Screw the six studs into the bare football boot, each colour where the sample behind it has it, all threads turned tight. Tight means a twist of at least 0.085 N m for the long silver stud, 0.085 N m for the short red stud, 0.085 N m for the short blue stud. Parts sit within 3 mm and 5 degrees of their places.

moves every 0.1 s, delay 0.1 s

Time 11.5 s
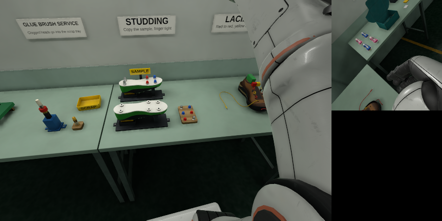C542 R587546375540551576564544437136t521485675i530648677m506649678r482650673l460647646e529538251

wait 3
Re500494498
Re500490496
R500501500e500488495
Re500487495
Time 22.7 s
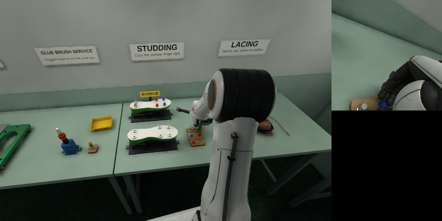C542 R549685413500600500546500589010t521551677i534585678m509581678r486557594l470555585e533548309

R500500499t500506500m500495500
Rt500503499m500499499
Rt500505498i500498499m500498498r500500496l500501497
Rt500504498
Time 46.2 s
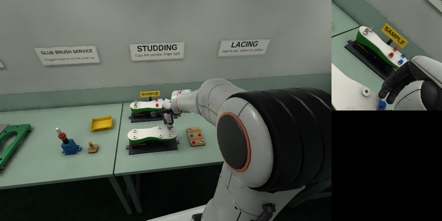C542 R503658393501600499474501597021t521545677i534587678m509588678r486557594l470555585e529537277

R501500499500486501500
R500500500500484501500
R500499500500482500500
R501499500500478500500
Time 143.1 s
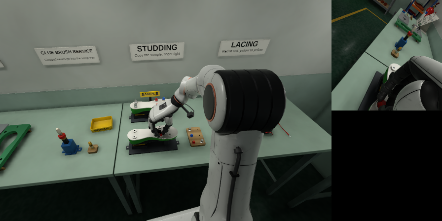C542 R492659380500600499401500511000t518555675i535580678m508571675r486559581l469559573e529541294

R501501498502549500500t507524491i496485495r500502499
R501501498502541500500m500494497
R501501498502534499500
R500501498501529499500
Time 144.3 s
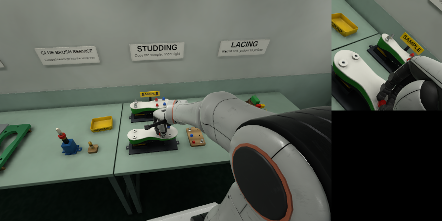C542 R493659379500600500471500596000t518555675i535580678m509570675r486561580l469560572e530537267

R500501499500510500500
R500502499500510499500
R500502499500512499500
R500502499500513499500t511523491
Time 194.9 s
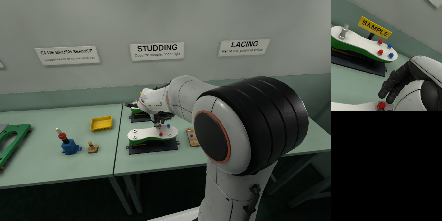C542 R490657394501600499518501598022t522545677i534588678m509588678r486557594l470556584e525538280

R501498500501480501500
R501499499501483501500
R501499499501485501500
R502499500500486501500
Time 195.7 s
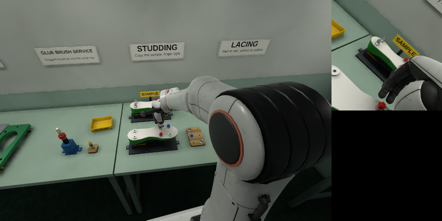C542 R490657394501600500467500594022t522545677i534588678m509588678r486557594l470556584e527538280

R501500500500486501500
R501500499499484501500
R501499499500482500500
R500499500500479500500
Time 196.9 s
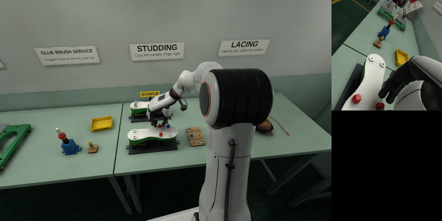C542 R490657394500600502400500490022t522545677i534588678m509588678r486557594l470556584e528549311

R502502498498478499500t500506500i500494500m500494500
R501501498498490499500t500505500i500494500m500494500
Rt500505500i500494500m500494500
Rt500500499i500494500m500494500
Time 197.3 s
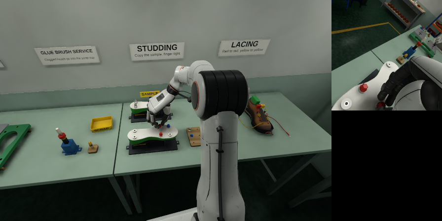C542 R490657394500600500407500463008t522551677i534581679m509580679r486557594l470556584e527553317

R501500499t500503499i500498499m500498499
R501501499500504500500t500508497i499497498m499497497r500501498l500500499
R502500499500514500500t501513497i499497498m499496497r500500496l500500496
R501499498500527500500t501514496i499495498m499495497r500500496l501500496
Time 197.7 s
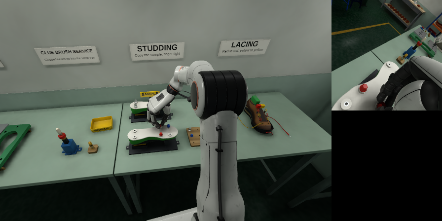C542 R490658394500600500405500468005t521552677i534578678m509578678r486557593l470556584e527551315

R500499498501541500500m500494497r500500496l501501496
R500500498501548500500t502511496r500500496l501501496
R500499498501548500500r500500496
R500499498501546500500r500501496l500501497
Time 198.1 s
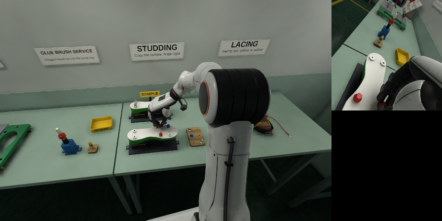C542 R490658394500600499404500527004t521553676i534578678m509578678r486557587l470557578e528543299

R500499498502539500500r500501496l500501497
R499499498502532499500
R499499498501527499500r500501496l500501497
R499499498501523500500
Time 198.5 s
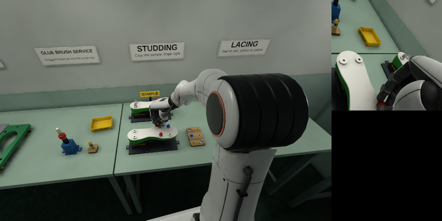C542 R490658394500600499433501574004t522553676i534578678m509578678r486558583l470558575e528539286

R499500498501520500500
R500499498501517499500t501511497r499502498l500501499
R499499499500515499500
R499499499500514500500
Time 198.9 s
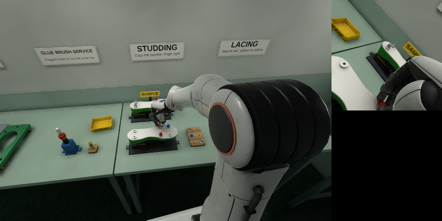C542 R490658394500600500457500590004t522553676i534578678m509578678r486559580l469559573e527538281

R499499499500513500500
R499500499501512500500
R499500499500512500500
R499500499500512500500
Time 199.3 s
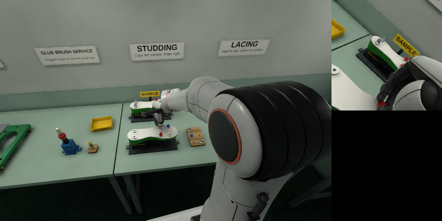C542 R490658394500600500476500597004t521553676i534578678m509579678r486560580l469560573e527538280

R499500499500513499500
R499500499500515499500
R499500500500517500500
R499500500500519500500
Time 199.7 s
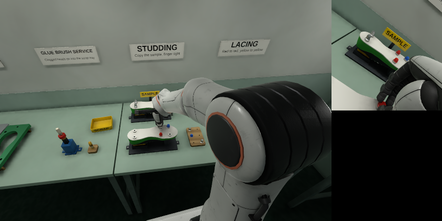C542 R491658394500600500497500600004t521553676i534578678m509579678r486560580l469560573e526538279

R499500500500525500500
R499500500500532500500
R499500500500536499500
R499500500499541499500
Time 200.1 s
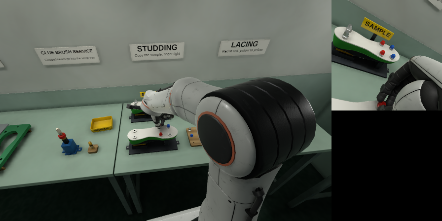C542 R491658394499600500538500592004t521553676i534578678m509579678r486560580l469560573e521539284

R500500501499546500500
R500499501500549499500
R500499501500550499500
R500499500499552500500
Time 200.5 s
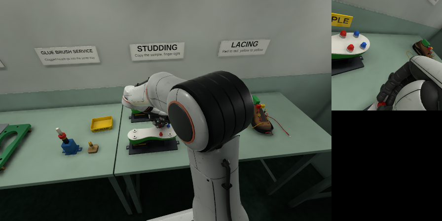C542 R491658394500600501589500546004t521553676i534578678m509579678r486560580l469560573e510546299

R501500501499553500500
R501500501499554500500
R501500501499554500500
R502500500500554500500
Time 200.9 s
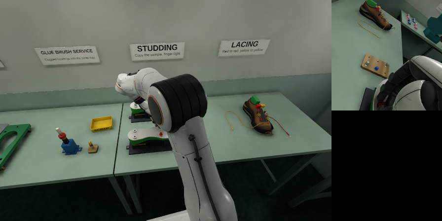C542 R490658394500600500595500469004t521553676i534578678m509579678r486560580l469560573e503558317

R502500500500554501500
R502500500500554501500
R502500500500554501500
R503500500500552501500
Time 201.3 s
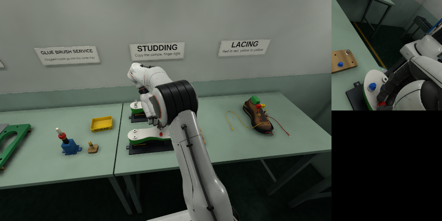C542 R490658394501600500543500410004t521553676i534578678m509578678r486560580l469560573e507568330

R503499499500550502500m500495498r500501499
R503499499500541502500t500505499i499498499m500498499r500501500
R502499499500529501500t501500500i500501500m500501500r500499500
R502499499501517501500t500499500m500501500r500499500
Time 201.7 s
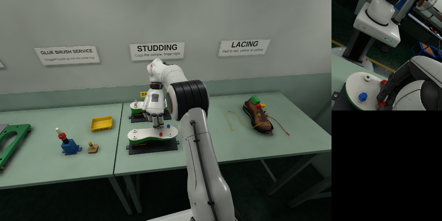C542 R490658394501600499478499403005t521552677i534579678m509579678r486560580l469560572e515567331

R501499499501507501500t501498500i500502500m500502500
Rt501498500i500502500m500502500
Rt501496500i500505500m500504500
R501499499t501493500i500507500m500507500r500500505l501497504
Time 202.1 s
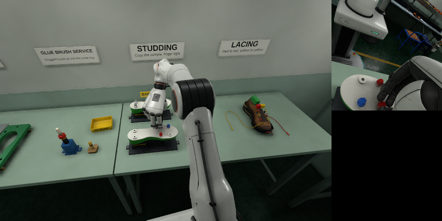C542 R490658394501600500467500405010t521550677i534581678m509581678r486559580l469560572e517566330

Rt500495500r500499505l500498504
Rt500498500m500504500r500498510l501497508
R502500499l501499504
Rr500499506l500500502
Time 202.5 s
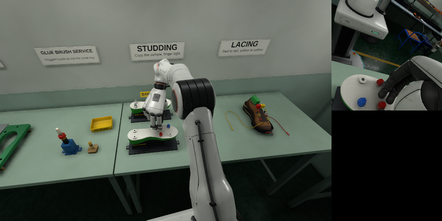C542 R490658394500600500467500405022t522544677i534587678m509588678r486557588l469556579e517566330

Ri499500500r500500503l500500502
Rr500500503
hold
R501498499500496500500l501500502
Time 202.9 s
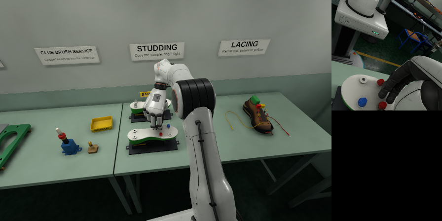C542 R491658394500600500468500405022t522545677i533588678m509588678r486557593l469556582e517566330

R501498499500487500500l501500502
R500498499500476500500
R499498499500464500500l500499502
R499498499500455499500
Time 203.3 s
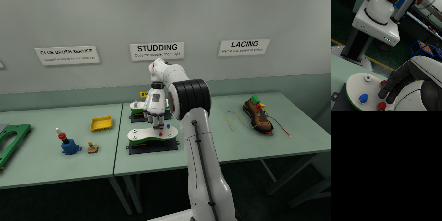C542 R491657394499600500501500400022t522545677i533588678m509588678r486557594l470556584e512567331

R499498499500449499500
R499499499500447499500
R500499499500446498500
R500499499500446498500
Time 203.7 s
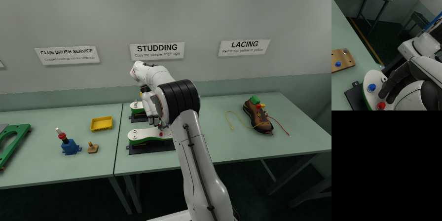C542 R491657394499600500571501430022t522545677i533588678m509588678r486557594l469555585e505563323

R500499498500446498500
R500499498500446499500
R501498499501446499500
R501498498501446500500
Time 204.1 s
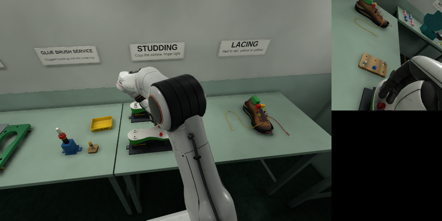C542 R491657395500600499600500503022t522545677i533588678m509588678r486557594l470555585e506551307

R500499498501447500500
R500499498501449500500
R501499498501449500500
R501498497501451501500
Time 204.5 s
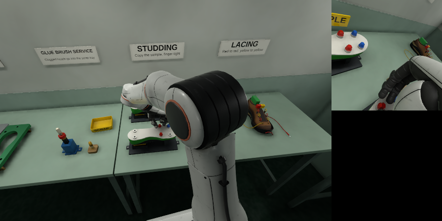C542 R491657395501600499568501573022t522545677i533588678m509588678r486557594l470555585e517541290

R501498497501456501500
R501499498501463501500
R501499499501468501500
R501499499501473501500
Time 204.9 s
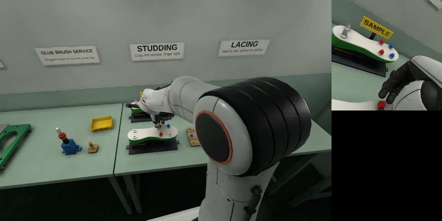C542 R491657394501600499515501599022t522545677i533588678m509588678r486557594l470555585e524538281

R501499499501479501500
R501499499501482501500
R501499499501484501500
R501499500500486501500
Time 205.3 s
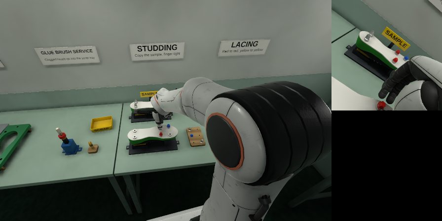C542 R491657394501600500486501599022t522545677i533588678m509588678r486557594l470555585e526538279

R501499500500487501500
R501499500500487501500
R501499499500488501500
R501499500500487501500
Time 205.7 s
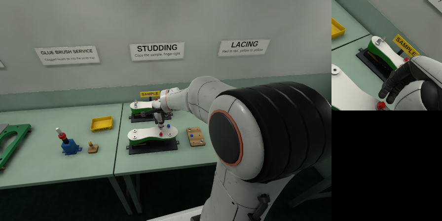C542 R491657394501600500467501594022t522545677i533588678m509588678r486557594l470555585e527538280

R501499500500486501500
R501499499500485500500
R501500499500483500500
R501499500500480501500
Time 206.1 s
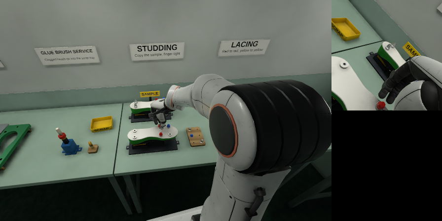C542 R490657394501600500446501584022t522545677i533588678m509588678r486557594l470555585e528538283

R501499500500476501500
R501499500500471500500
R501500500499468500500
R501500500499462500500
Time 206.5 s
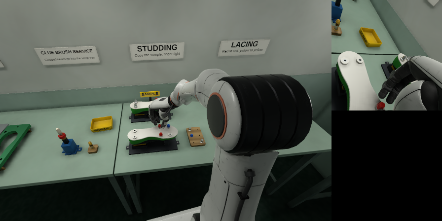C542 R490657394501600501417500555022t522545677i533588678m509588678r486557594l470555585e528540291

R501501499499456501500
R502501499498452500500
R502503500498451500500t500502500i500499500m500498500
R502503500498459500500t500505500i500496500m500495500
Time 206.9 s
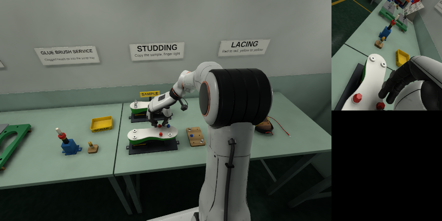C542 R490657394500600502401500489021t522545677i533587678m509588678r486557594l470555585e528548309

R502503499498471500500t500505500m500495500
R502501498498484499500t500505500i500496500m500495500
Rt500505500i500496500m500495500
Rt500504500i500496500m500495500
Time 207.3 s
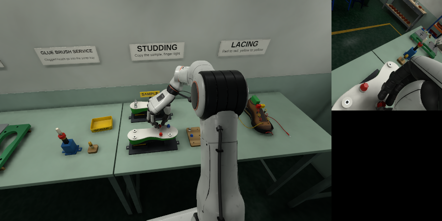C542 R491657394500600500408500461009t522551677i533582678m509581678r486557594l470555585e527553317

R501500499t500505500i500495500m500495500
Rt500499500i500495500m500500499
Rt500502499i500499500m500498499
R501500499500504500500t500507498i500499499m500496498r500500499l501501499
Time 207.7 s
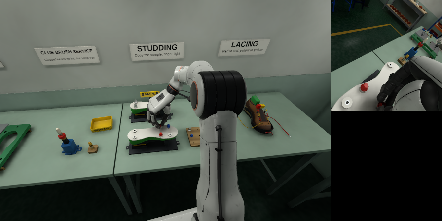C542 R491658394500600500408500462006t522552677i534579678m509580678r486557594l470555585e526553317

R501500499500514500500t501510497i499498499m500494498r500500496l501501496
R501500498500527500500i499498499
R500500498501540500500t501510497i499497499m499493497r500500496l501501496
R500500498501548500500t501511497i499496498r500500496l501501496
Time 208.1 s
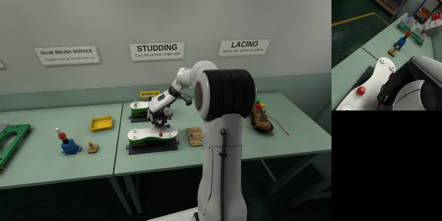C542 R490658394500600499400500499005t522553677i533579678m509580678r486557589l470556581e528547308

R500499497501550500500t501512497m499493497r500500496
R500499498501547500500m500493497r500501496l500501497
R500499498502539500500t501512496r500501496l500501497
R500499498502532500500r499501496l500501497
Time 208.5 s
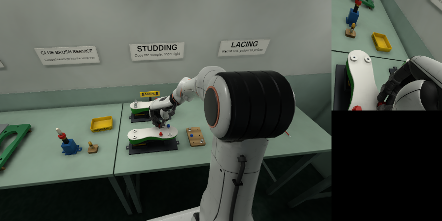C542 R491658394500600499422501562004t522554677i533579677m509580679r486558584l470558576e528540291

R500500498501527499500
R500500498501524499500t500511497r499501497l500501497
R499500498501520500500
R500500498501517500500
